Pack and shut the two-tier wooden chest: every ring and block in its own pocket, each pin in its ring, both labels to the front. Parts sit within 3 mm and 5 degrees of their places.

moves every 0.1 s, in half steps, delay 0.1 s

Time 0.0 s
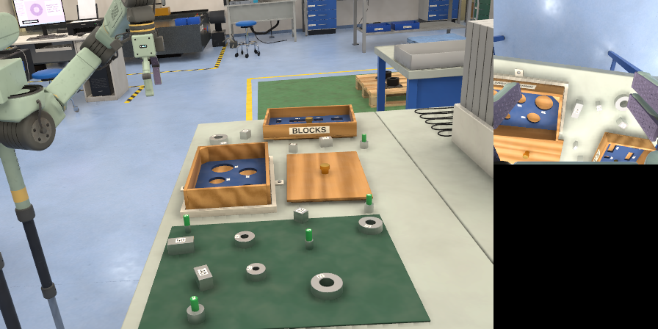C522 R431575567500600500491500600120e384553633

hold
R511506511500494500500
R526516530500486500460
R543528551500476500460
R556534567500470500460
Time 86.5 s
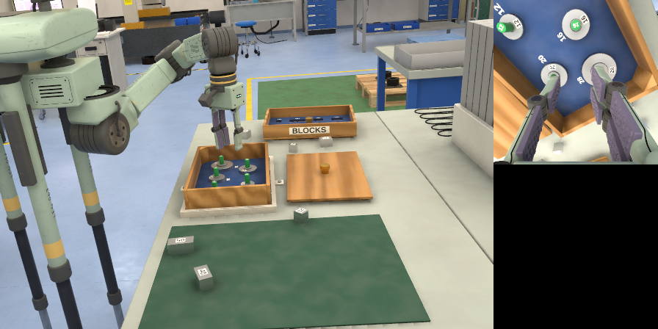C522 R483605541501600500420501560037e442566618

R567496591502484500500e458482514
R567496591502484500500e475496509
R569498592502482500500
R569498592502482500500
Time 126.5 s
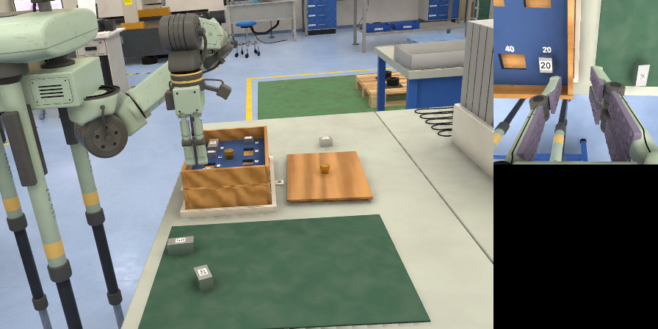C522 R465593487500600500499500400037e473552575

R475526405500494500500e535516397
R477526407500494498500e529522398
R479530404498494500500e519518400
R481536412498496500500e509510413
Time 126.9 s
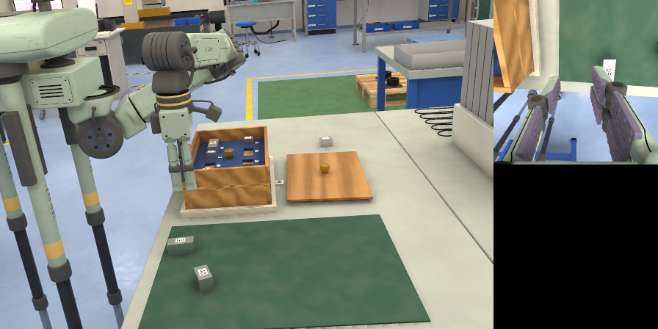C522 R460598466500600500503500400038e481555552

R486554440
R492566469498498498500
R498560488498498500500
R500538498
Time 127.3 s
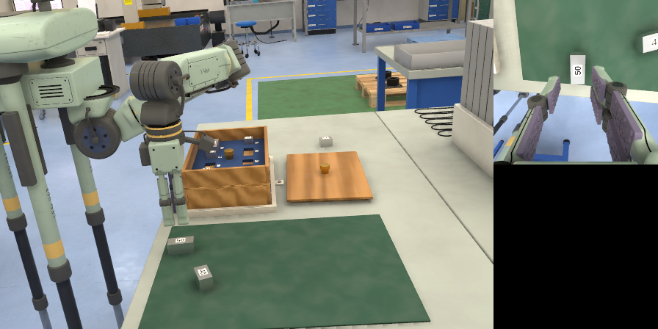C522 R457609453500600500506500400038e483558539

R500518502
hold
hold
hold
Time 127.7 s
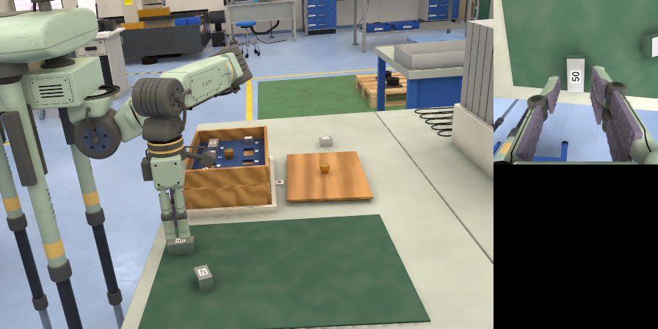C522 R457614453500600500506500400038e484560539

R500520500
R502538502
R502540502
R500526502500500500477
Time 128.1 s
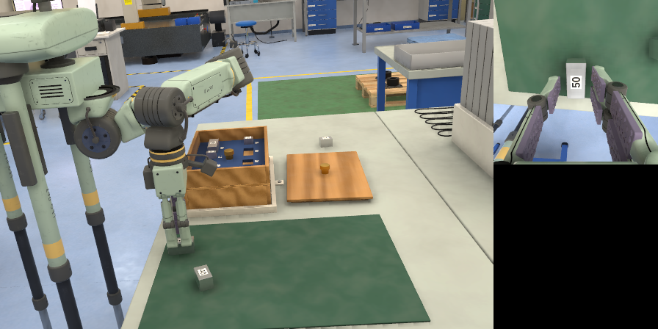C522 R457619453500600500506500400037e485562539

R500514500
R500506500
R500502500
hold
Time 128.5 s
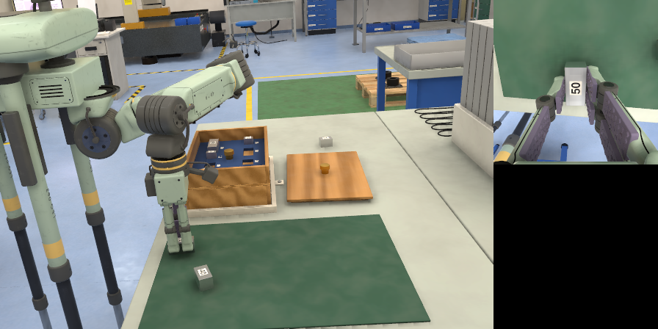C522 R457622453500600500506500400024e485563539

hold
R500470500
R500436502
R504406509500506500500e487468509
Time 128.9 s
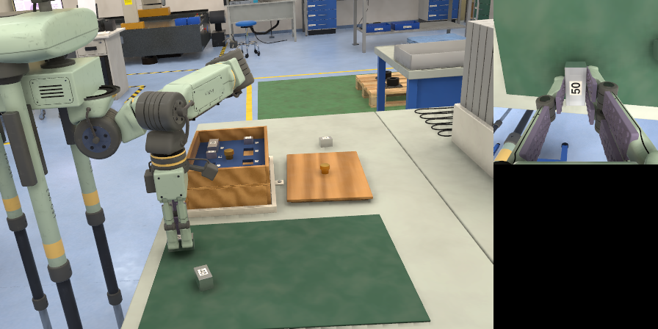C522 R457618453500600500506500400024e485562539

R508396521500512500500e487470517
R521404545500526500500e491482538
R530424569500542500500e498498560
R538452588500552500500e505522576
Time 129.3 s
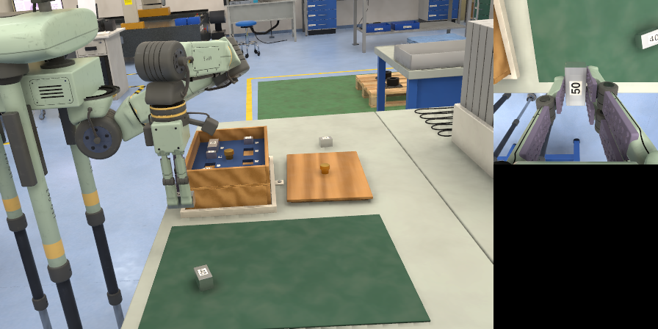C522 R460598460500600499492499400023e482556544

R544474599502558500500e503532587
R545484603502562500500e491522598
R545486605502562500500e476508605
R543488604502562500500e460492608
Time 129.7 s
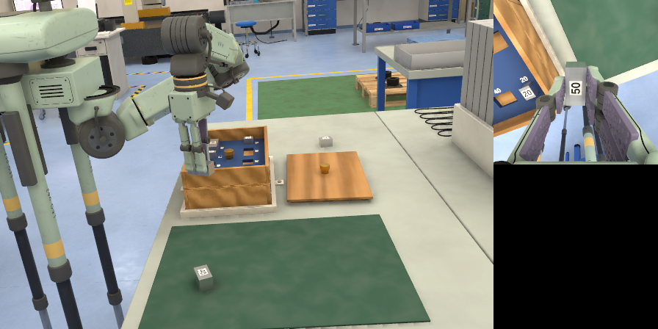C522 R469592481500600499452499413023e482561563

R545488605502562500500e448484608
R545486601502560500500e450494596
R545486605502562500500e445500592
R545486605500564500500e438494586
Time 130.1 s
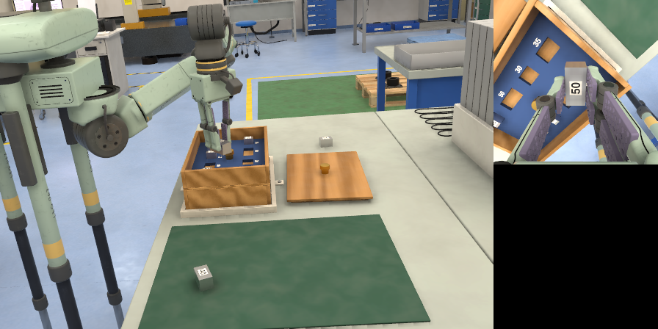C522 R479589503500600500418500443023e473560585

R545488601500562500500e432488579
R545500601502560500500e434494570
R541518596502556500500e443508560
R531548575502546500500e455522552
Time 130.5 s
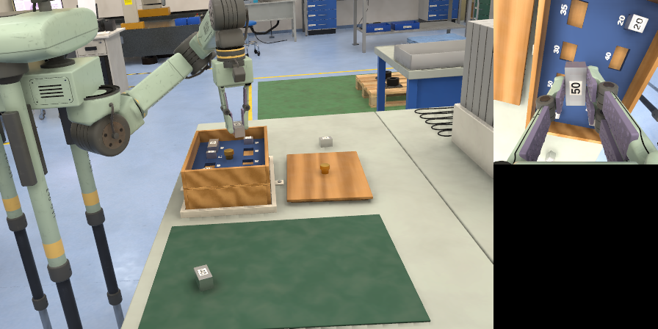C522 R488589525500600500401500484023e459559602

R520568549502530500500e467522539
R511564522502516500500e473506526
R504546507500506500500e482500514
R500522500
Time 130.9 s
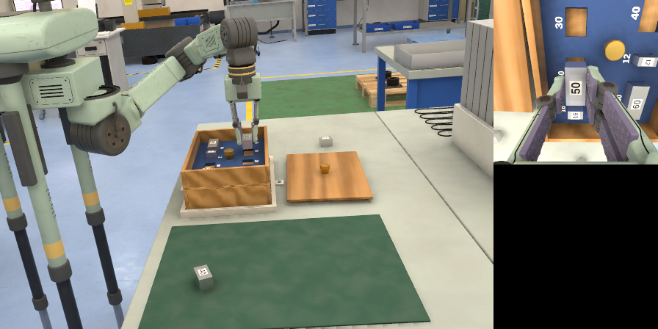C522 R492601534500600500400500503023e451563611

R500506500
hold
hold
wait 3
R500500498500500502500
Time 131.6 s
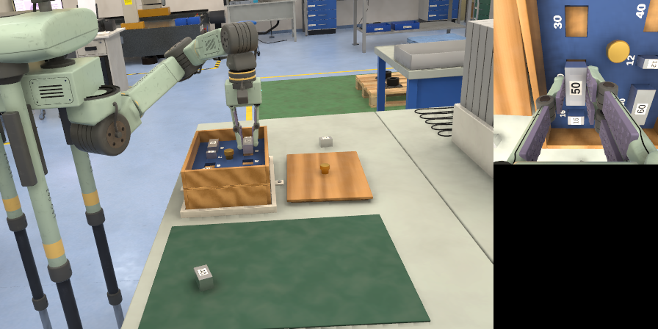C522 R492603534500600500400500503023e450563611

R500502498501500504500
R500504500
R500506500
R500510500
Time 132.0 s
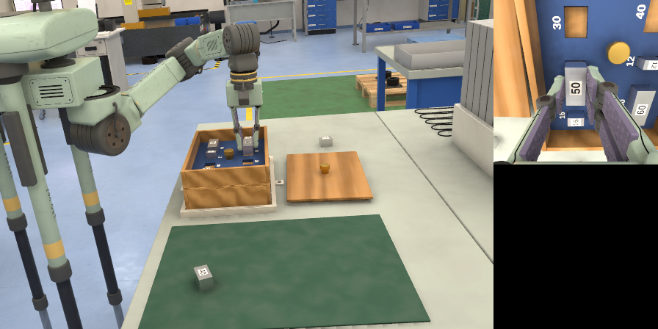C522 R492604534498600500400498503023e451563611

R500512500
R500508500
hold
hold
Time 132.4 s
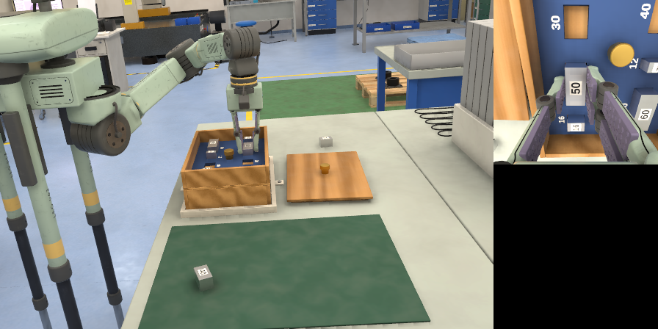C522 R492606534498600500400498503023e451564611

R500500500500500500510
R500500500500500500507
hold
hold
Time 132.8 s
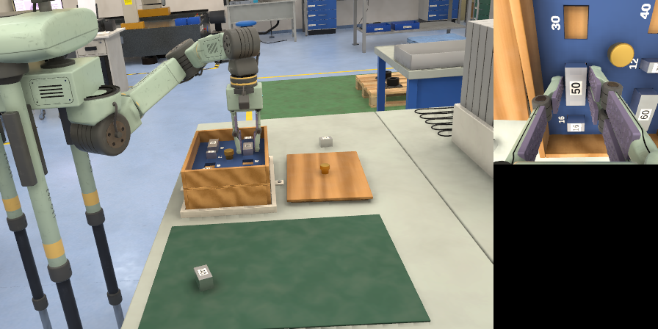C522 R492606534498600500400498503031e451564611

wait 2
R503472504
R508446509500500500518
R525434524500498500500
R547440540
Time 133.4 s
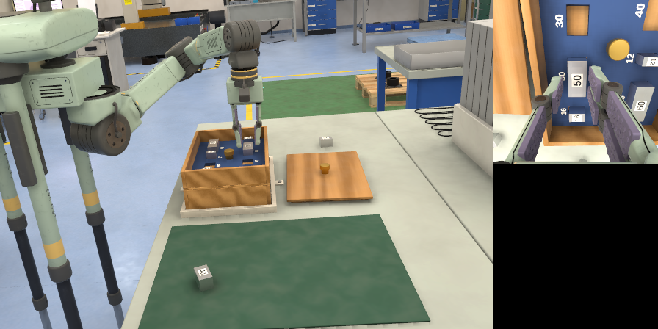C522 R493600535498600500400498503031e451562610

R564460555500496500500
R574486563
R577506568502496498500
R579512570502496498500e508508498
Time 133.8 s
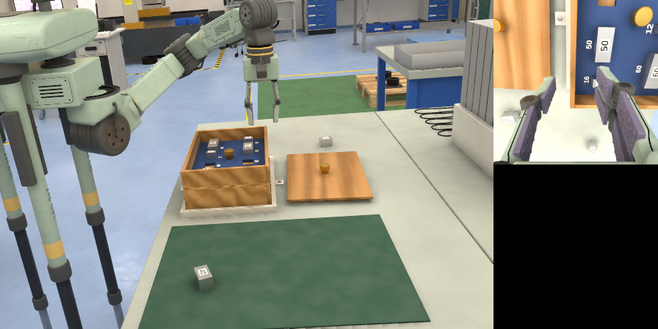C522 R505591545498600500400498501049e451561610

R578512566502496498500e499486494
R579512568502496498500e502482489
R579512568502496498500
R579512568500496498500
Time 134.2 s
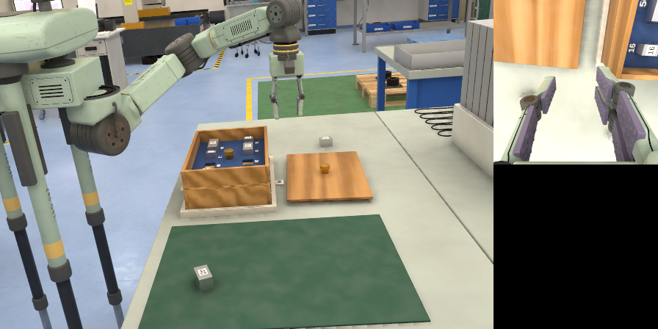C522 R522594560498600500400498498049e452560609

R579514568502496498500
R579520568501496496500
R571536559501496496500
R563552553502496498500
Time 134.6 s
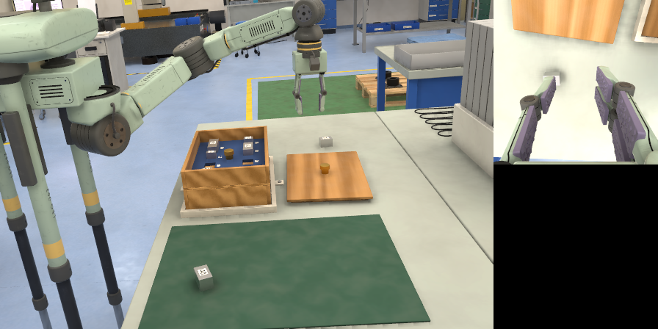C522 R538596574499600500400499495049e458563604

R546568538
R529576523
R514562511
R505542503
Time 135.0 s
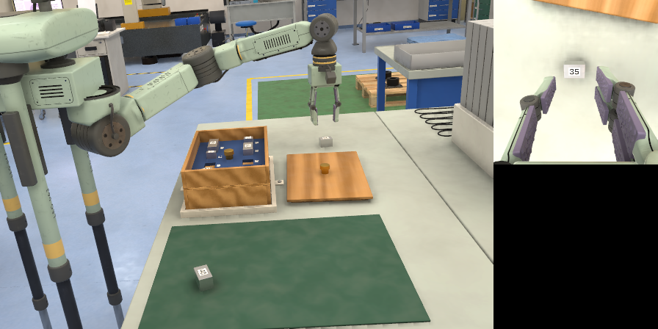C522 R548609583499600500400499493049e463570603

R500520500
hold
hold
R500520500
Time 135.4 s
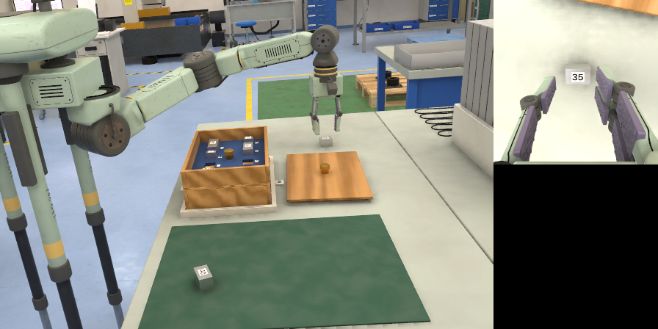C522 R549615583500600500400500493049e463572604

R498538500
R498540500
R498528498500500500477
R498514498
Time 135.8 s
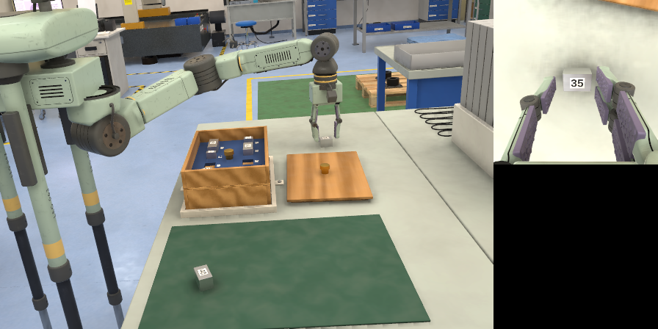C522 R549621583500600500400500493049e462575605

R498506500
hold
R500502500
hold
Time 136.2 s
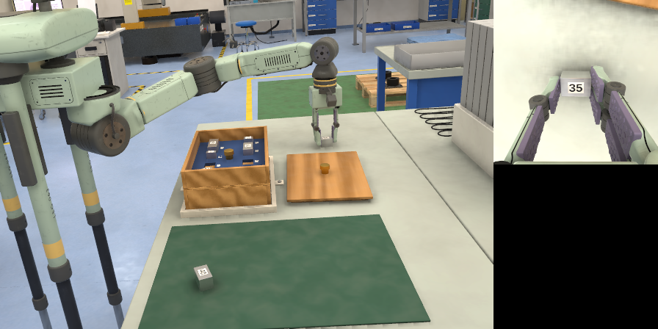C522 R548623583500600500400500493035e462576606

hold
hold
hold
R500472500500498500500
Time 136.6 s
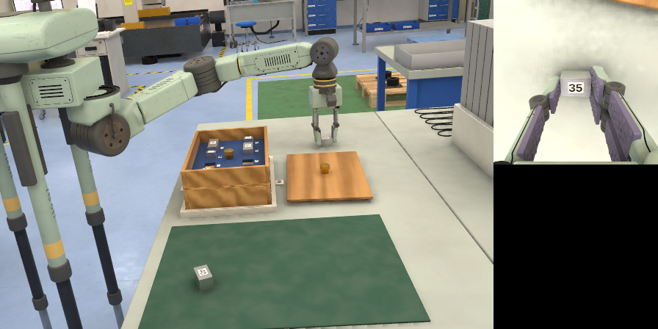C522 R548623583500600500400500493034e462576606

R499440496
R489412484500492498500
R477406468500484500500
R463418448500472500500
